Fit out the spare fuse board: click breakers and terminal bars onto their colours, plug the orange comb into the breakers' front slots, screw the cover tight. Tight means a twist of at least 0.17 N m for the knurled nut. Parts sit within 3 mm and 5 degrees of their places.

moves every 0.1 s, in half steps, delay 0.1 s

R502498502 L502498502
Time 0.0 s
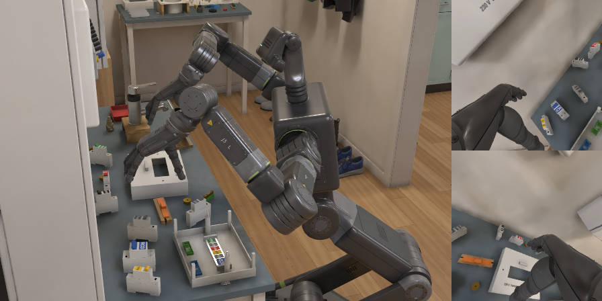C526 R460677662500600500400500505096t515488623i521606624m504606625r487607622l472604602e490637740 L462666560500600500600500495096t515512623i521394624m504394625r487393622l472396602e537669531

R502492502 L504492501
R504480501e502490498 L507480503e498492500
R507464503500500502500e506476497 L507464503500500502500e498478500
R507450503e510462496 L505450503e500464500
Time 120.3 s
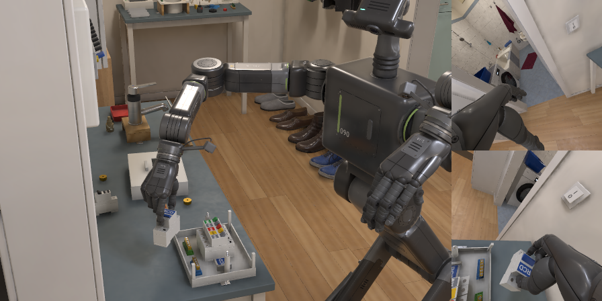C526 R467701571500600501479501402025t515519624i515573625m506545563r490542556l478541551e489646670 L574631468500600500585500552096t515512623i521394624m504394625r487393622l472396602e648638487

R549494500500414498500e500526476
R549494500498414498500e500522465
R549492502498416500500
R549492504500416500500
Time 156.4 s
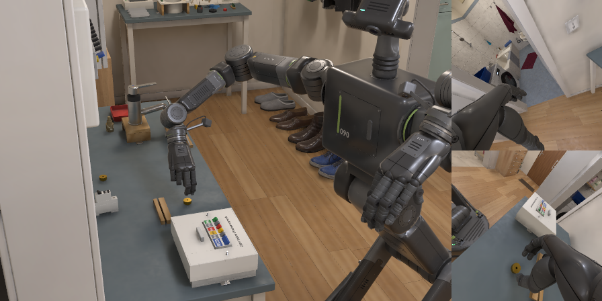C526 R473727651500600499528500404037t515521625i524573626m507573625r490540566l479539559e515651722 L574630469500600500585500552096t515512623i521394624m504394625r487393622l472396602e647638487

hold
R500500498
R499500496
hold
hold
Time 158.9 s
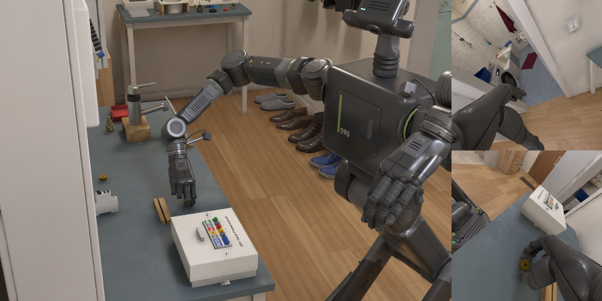C526 R473738650500600500528500404021t515528625i524564626m507565626r490540566l479539559e512655719 L574630469500600500585500552096t515512623i521394624m504394625r487393622l472396602e648638487

Rt501515495i498491497m499493497r500500497l501501498
R500496500t502522492i498488496m499490496
R500482500t502514496i499492498m500494498r500500497l501500497
R500466500r500500497l500500498
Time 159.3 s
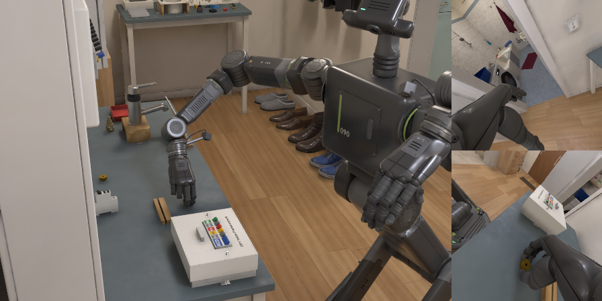C526 R473738650500600500528500404017t515531623i524562625m506564625r490540563l479540557e513654719 L574630469500600500585500552096t515512623i521394624m504394625r487393622l472396602e648638487

R500460500m500493498r500500497l500500498
R500464500t501513496r500500497l500500498
R500478500
Rr500501497l500501498
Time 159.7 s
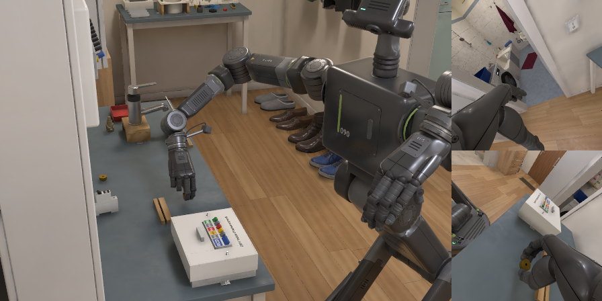C526 R473731651500600500528500404017t515531624i524562625m506564625r490540560l479539555e514652721 L574630469500600500585500552096t515512623i521394624m504394625r487393622l472396602e648638487

hold
Rm500493497l500501498
hold
R500486500r500501498l500501498
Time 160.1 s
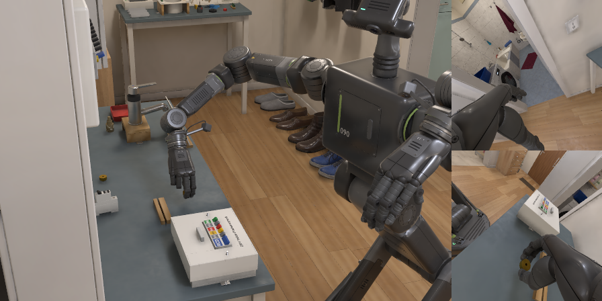C526 R473731650500600500528500404017t515531624i524562625m506564625r490541558l479541553e514652721 L574630469500600500585500552096t515512623i521394624m504394625r487393622l472396602e648638487

R500460500
R501428494500498500500
R505402485500492500500t500513496r499502499
R515404459500480498500
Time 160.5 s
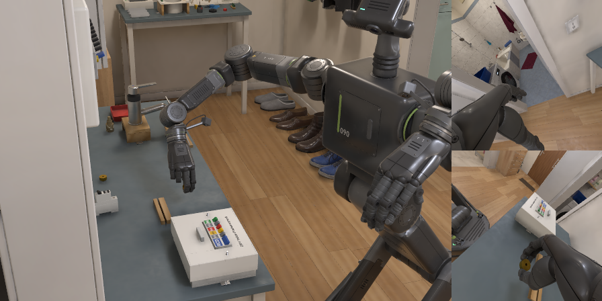C526 R473721650500600500529500404017t515531624i524562625m506564625r490542556l478542551e515649722 L574630469500600500585500552096t515512623i521394624m504394625r487393622l472396602e648638487

R527426422500462498500
R536458392500446498500t501515495i498492497m500492497e435512428
R538482380500440498500t502518494i498491497m500491496
R540494377500438498500t502520494i498490497m499490496
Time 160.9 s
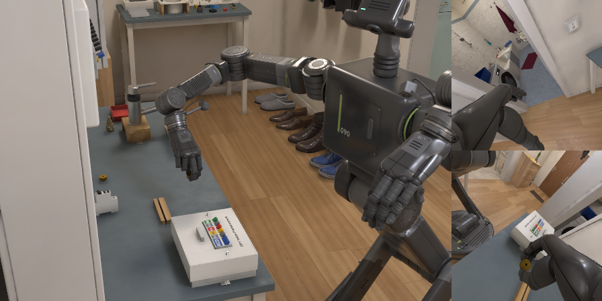C526 R478709637500600500551500414017t515531624i524561625m506564625r490543556l478542551e509650715 L574630469500600500585500552096t515512623i521394624m504394625r487393622l472396602e648638487

R543500375500436498500t502517495i499492497m499492496
R542498379498438500500t501514496i499493498m500493497
R544498379498438500500t501513496e451512356
R544498379498438500500t501515495m500492497e464506348
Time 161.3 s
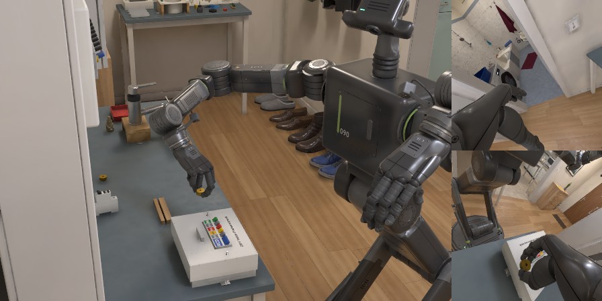C526 R487708608501600500586499448017t515531624i524561625m506564624r490543556l478542551e493656684 L573631468500600500585500552096t515512623i521394624m504394625r487393622l472396602e647638487

R544498377500438498500t502518494i498491497e478506339
R544500377498438498500t502520493i498490496m499490496e493506333
R544500379498438500500t501513496i499493497m500493497e511502332
R543502383498440500500i499494498e528498333
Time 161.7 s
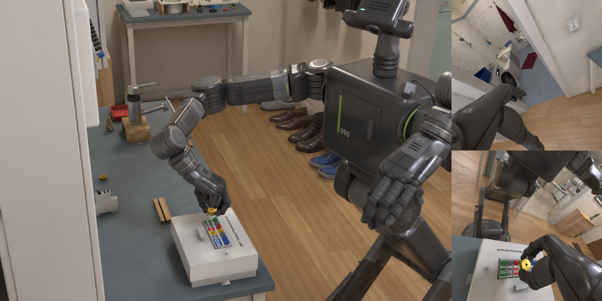C526 R495708583502600500599498490016t515531624i524561625m506564624r490543556l478542551e490656650 L573631468500600500585500552096t515512623i521394624m504394625r487393622l472396602e647638487

R539510396498446500500t501515495i499493498m500492497e542496345
R531524422498458500500t501513496i499494498m500493497
R520536450498472500500
R509536480498486500500
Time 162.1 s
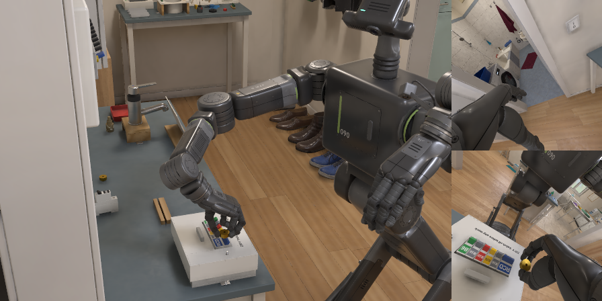C526 R502712563503600500597497524017t515531624i524561625m506564624r490543556l478542551e499657625 L574631468500600500585500552096t515512623i521394624m504394625r487393622l472396602e647638487

R501520496
hold
hold
hold
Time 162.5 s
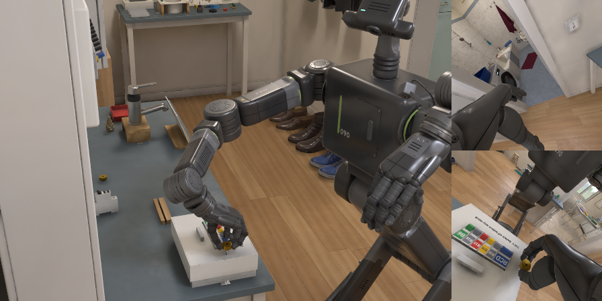C526 R503716561503600500596498528017t515530624i524561625m506564624r490543556l478542551e500659623 L573630468500600500585500552096t515512623i521394624m504394625r487393622l472396602e647638487

hold
hold
R501496504
R501496506
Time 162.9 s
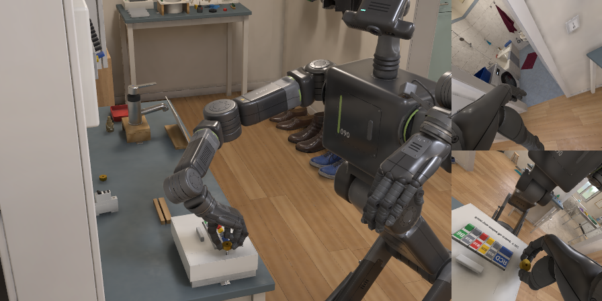C526 R503716561502600500596498528017t515530624i524561625m506564624r490543556l478542551e500659623 L574631468500600500585500552096t515512623i521394624m504394625r487393622l472396602e647638487

hold
hold
hold
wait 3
R501508504501500504500
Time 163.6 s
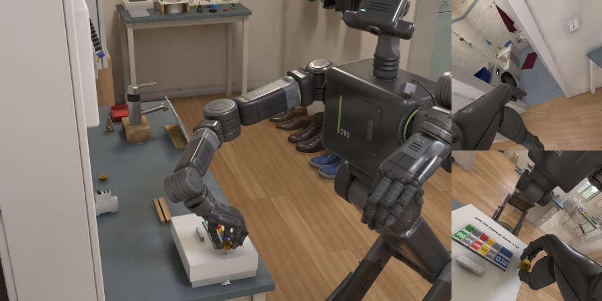C526 R503716562502600500596498528017t515530624i524561625m506564624r490543556l478542551e500659624 L573631468500600500585500552096t515512623i521394624m504394625r487393622l472396602e647638487

R503518506501500506500
R503522506
R501518504
R500512502
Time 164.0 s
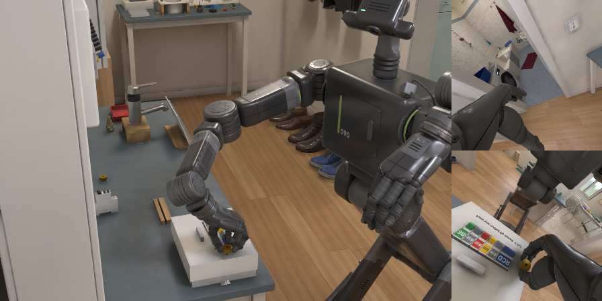C526 R503720562500600500596500528017t515531624i524561625m506564624r490543556l478542551e500660624 L573631468500600500585500552096t515512623i521394624m504394625r487393622l472396602e647638487

hold
Rt502514496
Rt502517495i498493498m500492497
Rt502519494i498492498m499490497
R501500504500526500500t502520493i498491497m499490496
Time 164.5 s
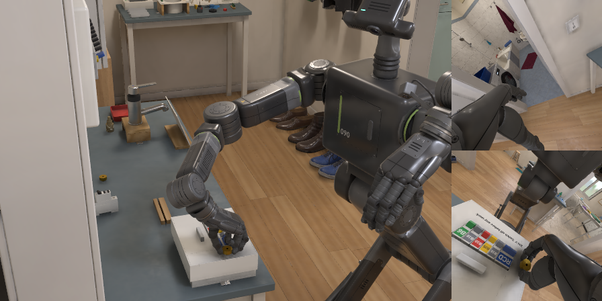C526 R503720562500600500596500528017t515531624i524561625m506564624r490543556l478542551e500661624 L574631468500600500585500552096t515512623i521394624m504394625r487393622l472396602e647638487

R503500504500572500500e471510568
R503500504500610500500
R503500504500624500500e462510622
R503500504498624500500
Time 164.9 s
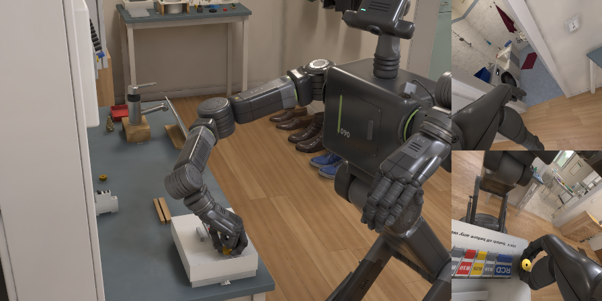C526 R503720562499600501594501466016t515531624i524561625m505563624r490543556l478542551e494663641 L573631468500600500585500552096t515512623i521394624m504394625r487393622l472396602e647638487

R502500502498616500500
R502500502498604498500e483474580
R502500502498590498500
R500500502498578498500
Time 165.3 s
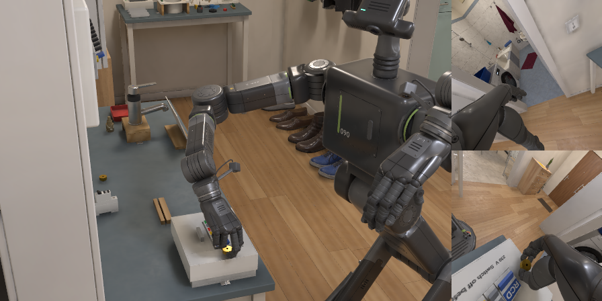C526 R504720562500600501554501416016t515531624i524561625m505564624r490543556l478542551e491661655 L574631468500600500585500552096t515512623i521394624m504394625r487393622l472396602e647638487

R500500502500572500500e494462521
R500500502500570500500
R500500502500570500500
R500500502500570500500t501516495i498493498m500491497
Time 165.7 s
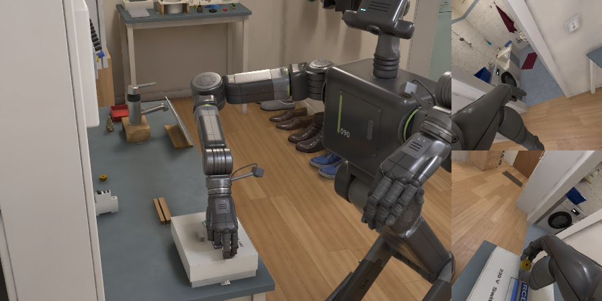C526 R504720562500600501506501400016t515531624i524561625m505564624r490543556l478542551e489654661 L574631468500600500585500552096t515512623i521394624m504394625r487393622l472396602e647638487

R500500502500574500500t501518494i498492498m500490496
R500500500500586500500t502519494
R500500500500602500500i499491497e510538452
R500500500500612500500
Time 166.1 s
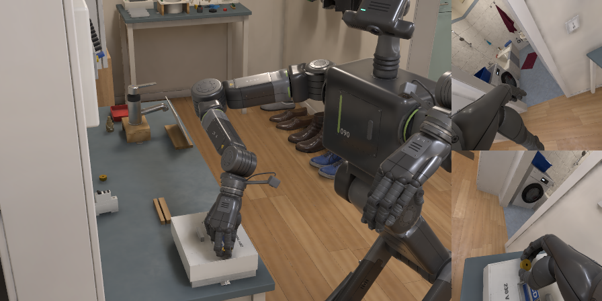C526 R504720562501600500453500412016t515531624i523561625m506564624r490543556l478542551e490658659 L574631468500600500585500552096t515512623i521394624m504394625r487393622l472396602e647638487

R498500500500620500500e522538407
R498500500500626500500
R498500500502628502500e542538389
R498502502504626499500e542508389
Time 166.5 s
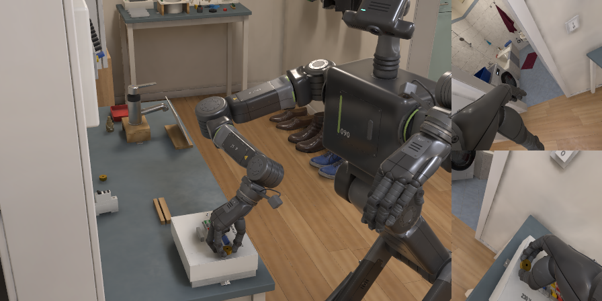C526 R504720561501600499401500485016t515531624i524560625m506563624r490543556l478542551e496667638 L574631468500600500585500552096t515512623i521394624m504394625r487393622l472396602e647638487

R498502502504624499500t502518494i498493498m500491497e536466392
R501498504502590500500t501508498i499497499m500496499e523454423
R501494504502546500500t500499500i500501500m500500501e511464459
Rm500501500
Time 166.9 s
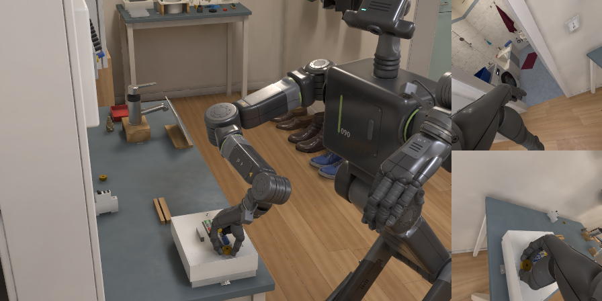C526 R503720561500600499411500546018t514530624i524561625m506564625r490543556l478542551e500661623 L574631468500600501585500552096t515512623i521394624m504394625r487393622l472396602e647638487

Rt500498500i500501500m500501499
R503496504500500500500t500498500i500502500m500502499
Rt500498500i500503500m500503500
Rt500498500i500503500m500502500
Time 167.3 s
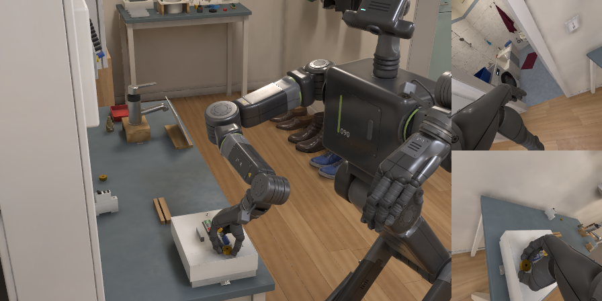C526 R503720561500600499412500547022t514527624i524563625m506566624r490543556l478542551e500660623 L573631468500600500585500552096t515512623i521394624m504394625r487393622l472396602e647638487

R500496502500484500500m500499500e494478501
R501492504500440500500i500503500m500499500r500498502l500499502e476448526
R501486508500400500500i500503500m500501501r500499504l500499503e461434557
R502490510500378500500e457456589
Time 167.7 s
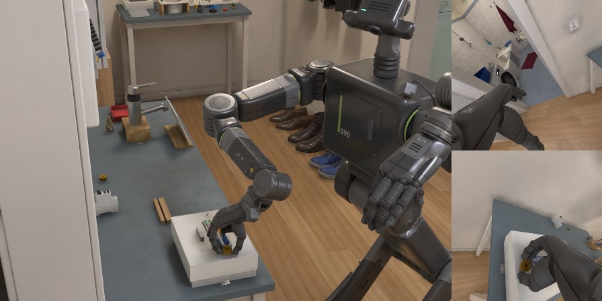C526 R503719561500600500403500522025t514526624i524566625m506566624r490542557l478541552e498656625 L574631468500600501585500552096t515512623i521394624m504394625r487393622l472396602e647638487

R501496508500372500500t501499500r500499506l501499505
R501498504500374500500m501501500r500500504l501499504
R500496502500376500500r500500504l500500503e478470595
R500496500500384498500r500500502l500500502
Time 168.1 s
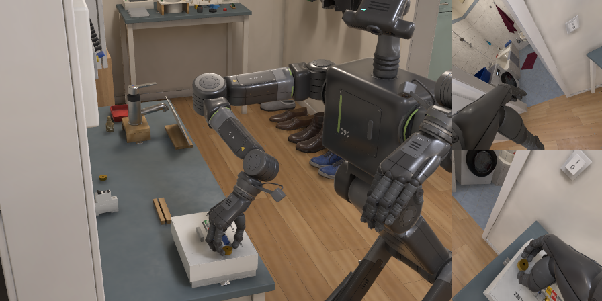C526 R504718562500600501421500439028t515525624i524568625m506568625r490541563l478540557e491648644 L573630468500600500585500552096t515512623i521394624m504394625r487393622l472396602e647638487

R500496502500394498500r500500502e492462558
R498498502498412498500
R498498500498430498500r500499501l501500501
R498498500498444498500r500499501
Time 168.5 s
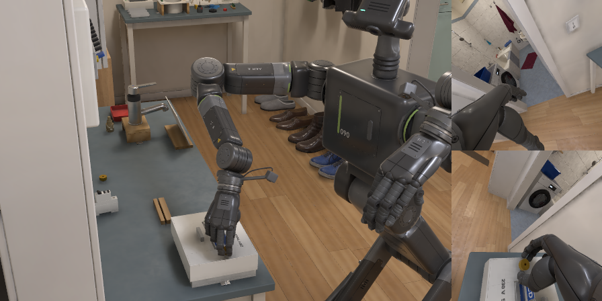C526 R504718562500600501479501402028t515525624i524568625m507569625r490541565l478540559e489641656 L574631468500600500585500552096t515512623i521394624m504394625r487393622l472396602e647638487

R498498500498448500500l501499501
R498498500500448500500
R498496500500444500500e498532502
R500498502500442500500e498572511
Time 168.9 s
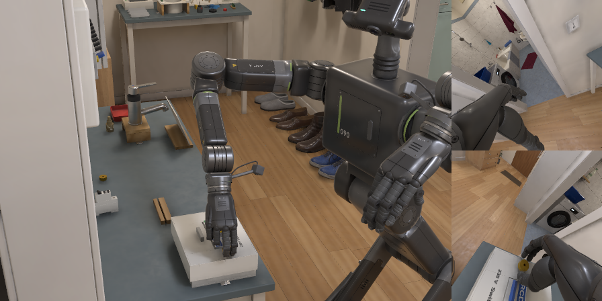C526 R503718562500600501516501401028t515525624i524568625m507568625r490540566l479539560e489637656 L574631468500600500585500552096t515512623i521394624m504394625r487393622l472396602e647638487

R499500504498440500500e501592506
R501498504498440498500e505582495
R500498502500424500500e513582467
R500498502500400502500
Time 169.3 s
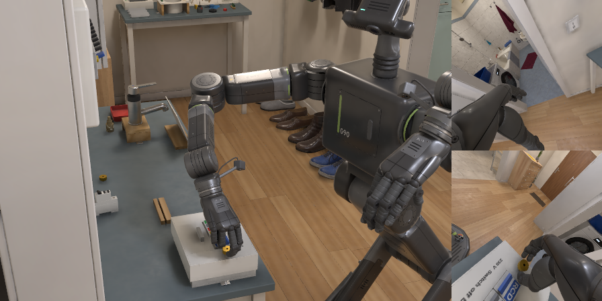C526 R503718562500600501561500421028t515525624i524568625m507568625r490540566l479539560e490656655 L573631468500600500585500552096t515512623i521394624m504394625r487393622l472396602e647638487

R500500502500382500500
R500498502500374500500
R502498502500372500500e539488372
R500496502500372502500e547472370
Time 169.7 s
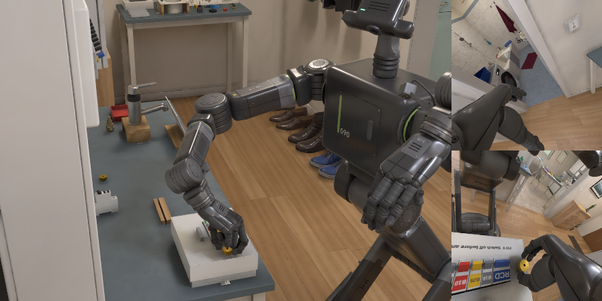C526 R503718562501600500600499493028t515525624i524568625m507568625r490540566l479539560e496660633 L573631468500600500585500552096t515512623i521394624m504394625r487393622l472396602e647638487

R500498502500370502500
R498502502501372504500
R499504504501372504500t500502500m500499500
R498504502501372504500t501510498i499496499m499496499r500500499l500501498
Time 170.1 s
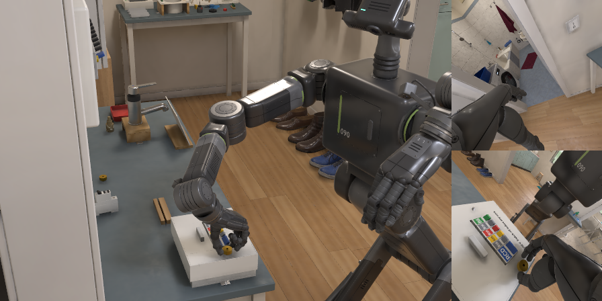C526 R504719561501600499576500565028t515525624i524568625m507568625r490540566l479539560e503657617 L574631468500600500585500552096t515512623i521394624m504394625r487393622l472396602e647638487

R496502503501402504500t500504500i500496500m500495500r500500501l500501500
R496500503503450504500t500498500
R497498505t499498501i500502501m500501501r500500501l500500501
Rt500508498i499499499m500498499r500500498l500500499
